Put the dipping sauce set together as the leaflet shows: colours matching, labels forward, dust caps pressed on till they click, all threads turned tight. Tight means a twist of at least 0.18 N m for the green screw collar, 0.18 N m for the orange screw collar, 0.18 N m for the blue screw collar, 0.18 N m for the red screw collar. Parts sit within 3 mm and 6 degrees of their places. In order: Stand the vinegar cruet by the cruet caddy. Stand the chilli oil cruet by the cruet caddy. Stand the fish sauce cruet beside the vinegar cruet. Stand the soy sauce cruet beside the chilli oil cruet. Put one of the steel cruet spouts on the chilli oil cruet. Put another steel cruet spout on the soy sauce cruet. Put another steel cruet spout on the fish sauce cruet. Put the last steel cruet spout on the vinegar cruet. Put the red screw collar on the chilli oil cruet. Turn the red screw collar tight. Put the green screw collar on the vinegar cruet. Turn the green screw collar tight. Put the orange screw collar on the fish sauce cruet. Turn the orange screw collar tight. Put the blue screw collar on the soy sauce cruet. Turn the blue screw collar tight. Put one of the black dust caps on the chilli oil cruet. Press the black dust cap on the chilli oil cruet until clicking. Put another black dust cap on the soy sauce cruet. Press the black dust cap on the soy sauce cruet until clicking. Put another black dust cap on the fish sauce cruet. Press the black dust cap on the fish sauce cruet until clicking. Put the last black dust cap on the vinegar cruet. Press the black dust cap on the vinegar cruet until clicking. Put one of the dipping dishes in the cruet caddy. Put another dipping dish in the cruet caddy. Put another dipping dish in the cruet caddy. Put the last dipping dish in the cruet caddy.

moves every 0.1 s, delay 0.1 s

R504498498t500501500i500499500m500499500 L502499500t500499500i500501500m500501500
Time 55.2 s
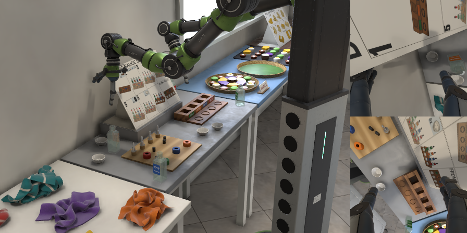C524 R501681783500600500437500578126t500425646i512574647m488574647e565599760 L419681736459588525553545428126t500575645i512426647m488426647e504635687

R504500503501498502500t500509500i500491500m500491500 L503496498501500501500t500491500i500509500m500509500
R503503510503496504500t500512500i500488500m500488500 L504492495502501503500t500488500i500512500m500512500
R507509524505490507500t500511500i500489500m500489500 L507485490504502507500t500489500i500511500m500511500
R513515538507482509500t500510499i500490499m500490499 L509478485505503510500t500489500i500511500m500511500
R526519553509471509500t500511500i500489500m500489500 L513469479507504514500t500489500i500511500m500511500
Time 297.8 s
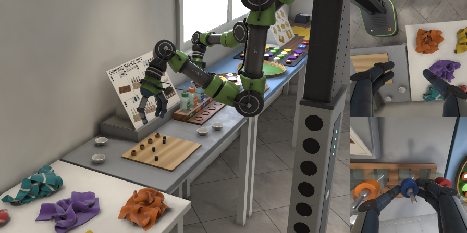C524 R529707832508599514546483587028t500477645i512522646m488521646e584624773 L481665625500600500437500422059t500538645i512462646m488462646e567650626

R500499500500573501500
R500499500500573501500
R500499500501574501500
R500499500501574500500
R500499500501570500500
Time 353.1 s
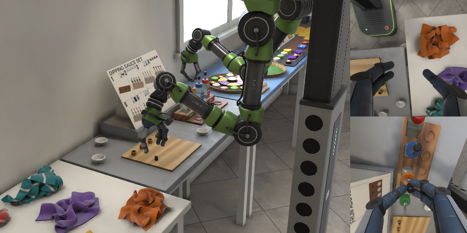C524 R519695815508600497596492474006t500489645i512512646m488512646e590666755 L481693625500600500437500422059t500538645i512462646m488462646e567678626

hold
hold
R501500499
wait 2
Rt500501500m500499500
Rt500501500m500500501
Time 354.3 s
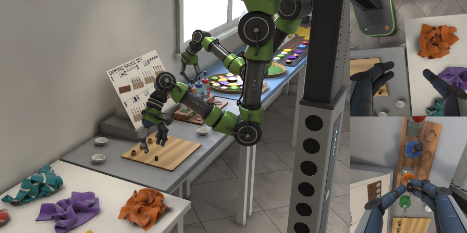C524 R519697815508600497596492474012t500486645i512515646m488515646e590666755 L481693625500600500437500422059t500538645i512462646m488462646e567678626

Ri500502500m500502500
R501496500500500501500
R501488500501500501500m500501500
R504480499502500502500
R508476497502500502500i500501500
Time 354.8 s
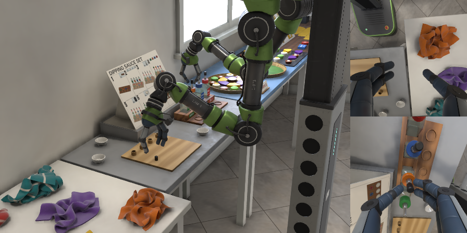C524 R519696815507600497596493474020t500481645i512518646m488518646e591666755 L481693625500600500437500422059t500538645i512462646m488462646e567678626

R514483494501500502500
R518493493
R515504494
R509510497
R504513499
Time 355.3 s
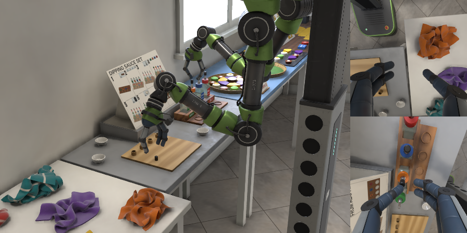C524 R524691814505600498596495474020t500481645i512519646m488518646e594668753 L481693625500600500437500422059t500538645i512462646m488462646e567678626

R502514499t500499501i500500501
R502514499
Rt500496502
hold
Rt500493503
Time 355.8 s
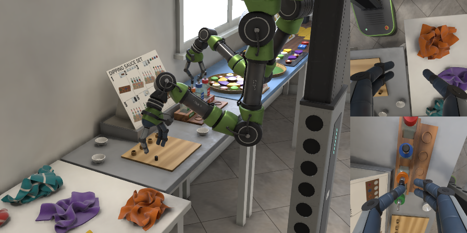C524 R524693814503600499597497474017t500485643i512519647m488518646e595669752 L481694624500600500437500422059t500538645i512462646m488462646e567678626

Rt500492504
hold
R503508499t500491505
R503502499t500490505
R503493499t500490505
R502480499t500491503
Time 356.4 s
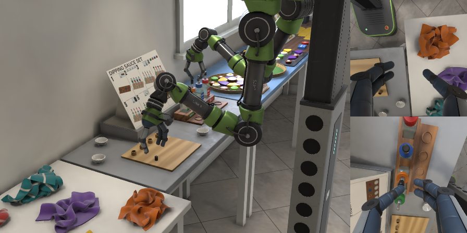C524 R524692814503600499597497474020t500481646i512519647m488518646e595669752 L481694624500600500437500422059t500538645i512462646m488462646e567678626

R499476493499498499500t500493502
R495479483500496499500t500500499
R489494466500493500500t500505498
R483507450500490500500t500506497
R478517437500487500500
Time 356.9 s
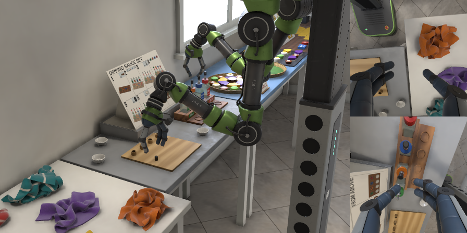C524 R523686809505600499597495478026t500476647i512519647m488518646e593668752 L481693625500600500437500422059t500538645i512462646m488462646e567678626

R474521429500485500500
R472524424500484500500t500501500
R471524422500484500500
R472525421499484500500
R472524421499484500500
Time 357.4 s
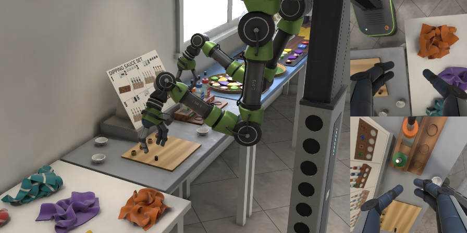C524 R513694781505600500600495498021t500480645i512519647m488518646e595673739 L480693625500600500437500422059t500538645i512462646m488462646e567678626

R472525421499483501500
R472525421500483501500
R472525422500483501500
R472524422499483501500
R471524422499484501500
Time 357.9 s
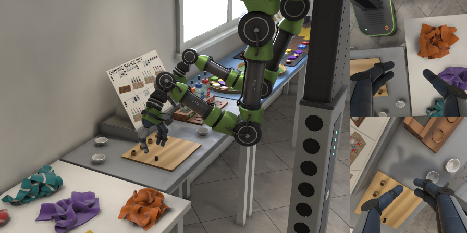C524 R501706745505600502597494524021t500480646i512519647m488518646e595674728 L481694625500600500437500422059t500538645i512462646m488462646e567678626

R471524422499484501500
R471524421499484501500
R471524422499483501500
R471523422499483501500
R471523422500483501500
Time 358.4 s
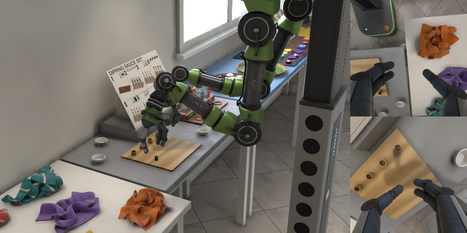C524 R490715715505600502590495544021t500480646i512519647m488518646e589672722 L480694625500600500437500422059t500538645i512462646m488462646e567678626

R473522427500485501500
R477520435499487501500
R482515449499489501500
R487510464499492501500
R492505479
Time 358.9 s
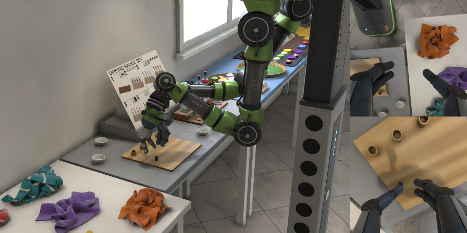C524 R480725684504600504578494563021t500480646i512519647m488518646e575664711 L480694624500600500437500422059t500538645i512462646m488462646e567678626

R497502490499498500500
hold
hold
hold
hold
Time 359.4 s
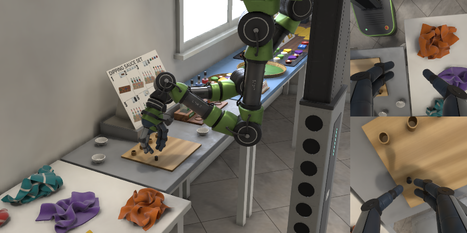C524 R478726680504600503576495565021t500480646i512519647m488518646e573663710 L480694624500600500437500422059t500538645i512462646m488462646e567678626

hold
hold
R501499502
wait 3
R502504500
R502510500
R502517500
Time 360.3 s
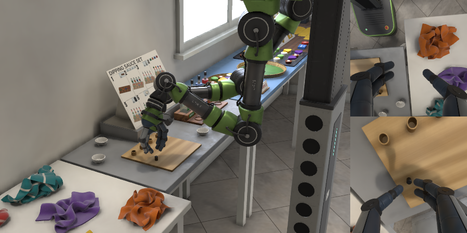C524 R478726681504600503576495565021t500480646i512519647m488518646e573663711 L480694624500600500437500422059t500538645i512462646m488462646e567678626

R502522501501500501500
R501521501
R502518500
R501510500
R501505500
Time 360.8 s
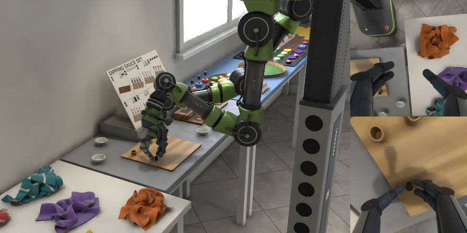C524 R478734681504600504576495565021t500480646i512519647m488518646e573663710 L480694624500600500437500422059t500538645i512462646m488462646e567678626

hold
hold
hold
Rt500504500i500495500m500496500
R501499500500499500500t500505500i500494500
Rt500505500m500495500
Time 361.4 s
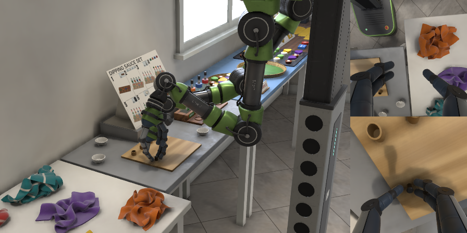C524 R478736681503600504576495565020t500481646i512518647m488518646e572663710 L480694624500600500437500422059t500538645i512462646m488462646e567678626

R501499500500500500500t500501500i500499500m500499500
Rt500504499i500497499m500497500
Rt500502500i500498500
Rt500503499i500497499m500498499
R502498500t500503499i500497499m500498499
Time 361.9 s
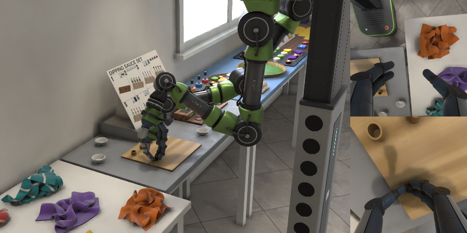C524 R478736681504600504576495565008t500487645i512512647m488513646e572662710 L480694624500600500437500422059t500538645i512462646m488462646e567678626

R502492500
R502484501
R502473505500501500500m500498500
R504466512500502500500
R510466528500506500500
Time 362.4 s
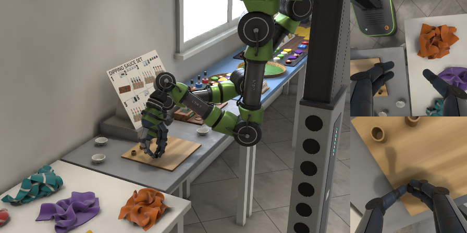C524 R478730681503600504576495565006t500488645i512510646m488512646e574664711 L480694624500600500437500422059t500538645i512462646m488462646e567678626

R515470546500510500500
R521473564500514500500
R524473576500516499500
R526472581500517499500
R526472583500518499500
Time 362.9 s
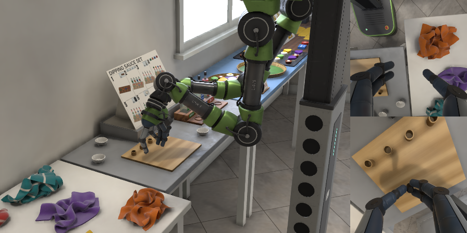C524 R484719700504600503584495554006t500488645i512510646m488512646e582669718 L480694624500600500437500422059t500538645i512462646m488462646e567678626

R526472583500518500500
R526472584500518500500m500498499
R526471584500518500500
R526471584501518499500
R526471584501518499500
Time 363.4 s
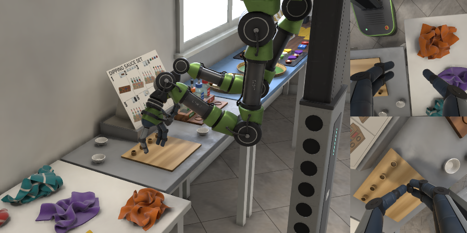C524 R493708734504600501595496531006t500488645i512510646m488512646e590672727 L480694624500600500437500422059t500538645i512462646m488462646e567678626

R526472584501518499500
R526471584500518500500
R526471583500518500500
R526471582501518500500
R525474578501517499500
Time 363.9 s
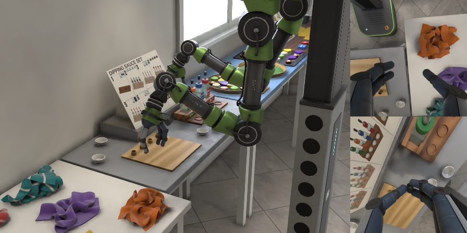C524 R502696769504600500600496505006t500488645i512510646m488512646e591671737 L480694625500600500437500422059t500538645i512462646m488462646e567678626

R521479567501515499500
R517488553500511499500
R512499534501507500500
R507508519501504500500
R504510507
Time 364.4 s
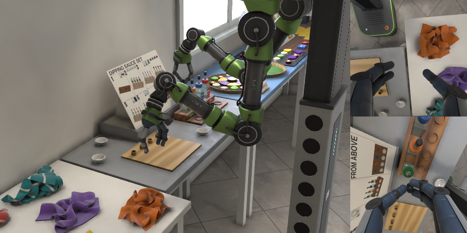C524 R510689797505600499599495485006t500488645i512510646m488512646e589668748 L481693625500600500437500422059t500538645i512462646m488462646e567678626

hold
hold
hold
hold
hold
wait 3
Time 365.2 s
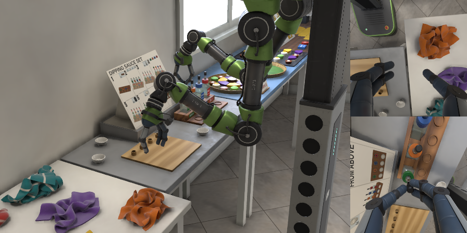C524 R510692798505600499599495484006t500488645i512510646m488512646e589668748 L481693625500600500437500422059t500538645i512462646m488462646e567678626

R500499499
hold
hold
R501499499
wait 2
R501500500
R501501501
R501503502
R501505501
R501508500
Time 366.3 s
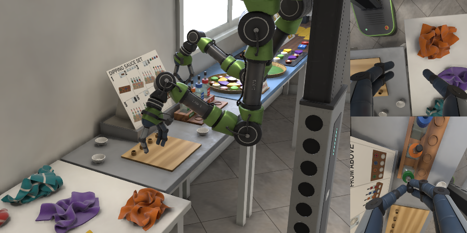C524 R510692798505600499599495484006t500488645i512510646m488512646e589668748 L481694625500600500437500422059t500538645i512462646m488462646e567678626

R501510499
R501510499
R501508499
R501506500
Rt500501500
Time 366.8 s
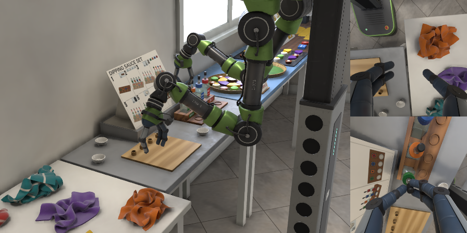C524 R510696798505600499599495484005t500488645i512510646m488511646e590669747 L481693625500600500437500422059t500538645i512462646m488462646e567678626

hold
hold
R501499499
hold
Rt500501500m500499500
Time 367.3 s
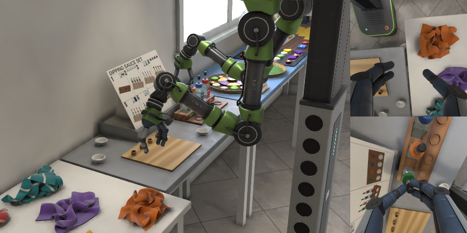C524 R510697798505600499599495484006t500488645i512510646m488511646e590669747 L481693625500600500437500422059t500538645i512462646m488462646e567678626

Rt500500499i500499500m500499500
Rt500498500i500502500m500502500
Rt500497500i500503500m500503500
R501500500t500496500i500505500m500505500
R501501500t500495500i500506500m500505500
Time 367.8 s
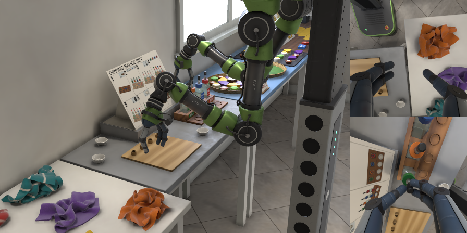C524 R510697798505600499599495484008t500487645i512511646m488512646e590669747 L481693625500600500437500422059t500538645i512462646m488462646e567678626

R501503500
R501504499t500497501i500504501
R501500499m500502501
R501492499
R502483499t500499500
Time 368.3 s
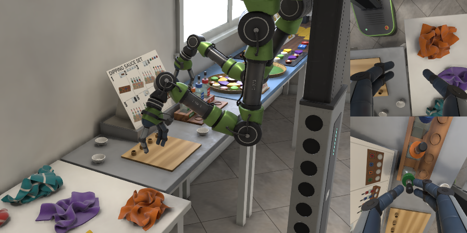C524 R510698798505600499599495484019t500481646i512518647m488517646e591669747 L481694625500600500437500422059t500538645i512462646m488462646e567678626

R505476499
R510479498
R517487497
R517499496
R513508497
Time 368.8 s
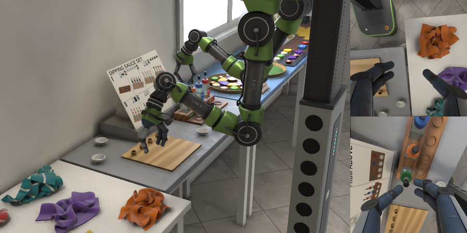C524 R513691797505600500599495484021t500480646i512518647m488519647e592670747 L480694625500600500437500422059t500538645i512462646m488462646e567678626

R506513499
R502514500
R502514500499500499500
R503513500
Rt500496502
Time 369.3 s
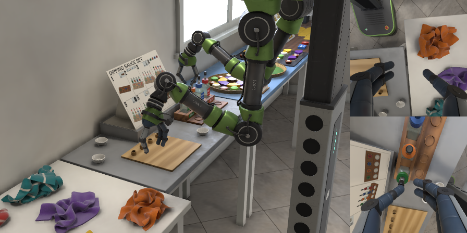C524 R515692797503600500599497484018t500483644i512518647m488519647e593670746 L481694624500600500437500422059t500538645i512462646m488462646e567678626

Rt500495503
hold
Rt500493504
Rt500488504i500505500m500504500
R504505499t500476504i500513500m500513500
R503498499t500464502i500521500m500521500
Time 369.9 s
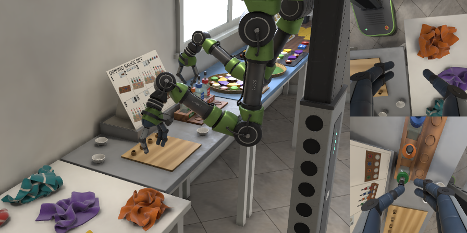C524 R515693797503600500599497484020t500483644i512520647m488520647e593670746 L481694624500600500437500422059t500538645i512462646m488462646e567678626

R503485499499499498500t500458500i500521500m500521500
R502475499499496498500t500463497
R504472496500485499500t500492498
R509479491500471499500t500509500
R513491486500455500500t500515502
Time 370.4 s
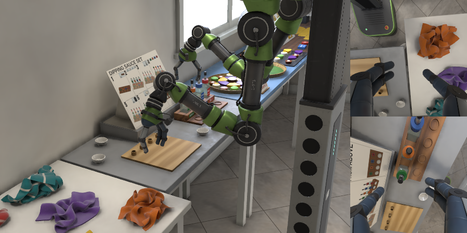C524 R516685796505600500600495498080t500445644i512543647m488542647e591669748 L480694625500600500437500422059t500538645i512462646m488462646e567678626

R514497484501442501500
R507500486503435505500
R496500489506433510500
R478497493512436516500t500501500
R463495497518440521500
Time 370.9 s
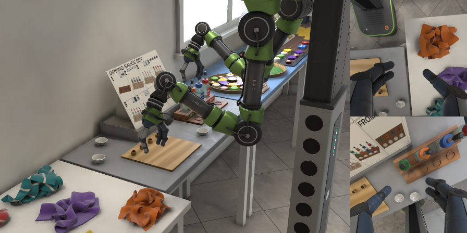C524 R517684791493599508566499575071t500455646i512543647m488543647e591668750 L481693625500600500437500422059t500538645i512462646m488462646e567678626

R454493501526443523500
R454494504533445522500
R461494508540447517500
R469495512545449511500
R481495515548450504500
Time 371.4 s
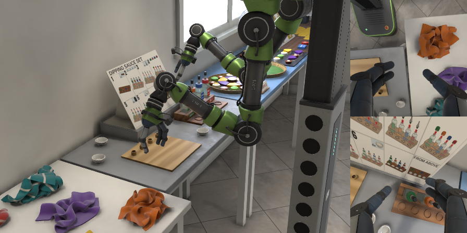C524 R500682793455585527504472596071t500455646i512543647m488543647e588668749 L481693625500600500437500422059t500538645i512462646m488462646e567678626

R490496517550451497500
R501496517549452489500
R510497515548452482500
R519498512545452474500
R527501507541453468500
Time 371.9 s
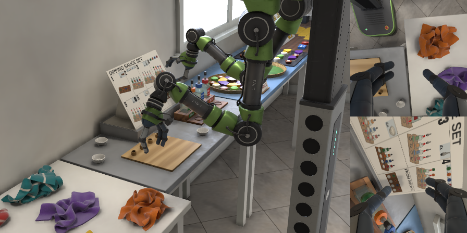C524 R498680801435565539442424530071t500455646i512543647m488543647e589669743 L481693625500600500437500422059t500538645i512462646m488462646e567678626

R536502500536454461500
R543503493531454457500
R550504481524454454500
R555505469518454452500
R558507455510454455500
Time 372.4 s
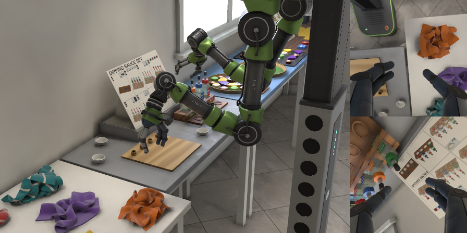C524 R515682797454582532417472453071t500455646i512543647m488543647e595673737 L480694625500600500437500422059t500538645i512462646m488462646e567678626

R557511446503455459500
R554518440496458467500
R551528440491463473500
R548539444487470478500
R544550450485477482500
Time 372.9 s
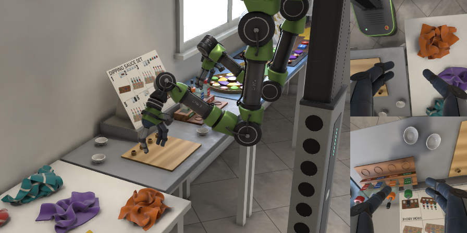C524 R538691774484598512452502412071t500455646i512543647m488543647e611677727 L481694625500600500437500422059t500538645i512462646m488462646e567678626

R537561461486486486500
R529569472489492489500
R518570483
R510564492
R504549497
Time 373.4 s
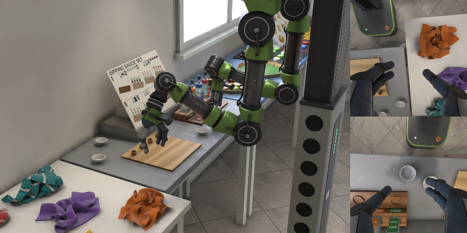C524 R550718763499600497464497407071t500455646i512543647m488543647e625678722 L481694625500600500437500422059t500538645i512462646m488462646e567678626

R502533499
R501518499
hold
R501502500500500500500
hold
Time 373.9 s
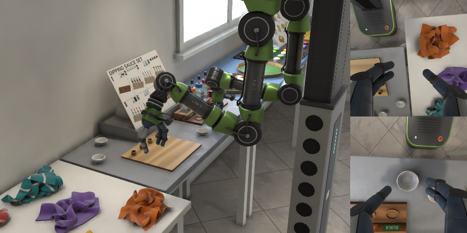C524 R550727763499600497464497407071t500455646i512543647m488543647e626678721 L480694625500600500437500422059t500538645i512462646m488462646e567678626

R501499500
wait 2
R501504501
R501509501
R501516501
R501520500
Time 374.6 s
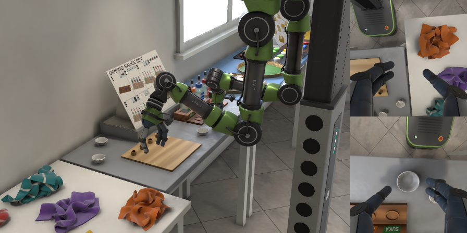C524 R550729763499600497464497407071t500455646i512543647m488543647e626678721 L481694625500600500437500422059t500538645i512462646m488462646e567678626

R501520500
R501517500
R501511500
hold
hold
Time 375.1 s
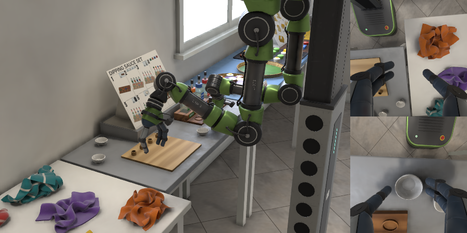C524 R550736763499600497464497407071t500455646i512543647m488543647e626678721 L480694625500600500437500422059t500538645i512462646m488462646e567678626

hold
hold
Rt500505500i500495500m500495500
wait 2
Rt500505500i500495500m500495500
Rt500505500i500495500m500495500
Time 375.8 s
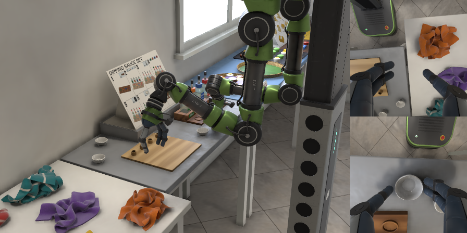C524 R550736763499600497464497407062t500460646i512539647m488538647e626678721 L481694625500600500437500422059t500538645i512462646m488462646e567678626

R501498500t500505500i500495500m500495500
R501493500t500505500i500495500m500494500
R501486500t500505500i500495500m500494500
R502478504t500501500i500499500m500499500
R502473511500502500500t500511497i500492498m500492498
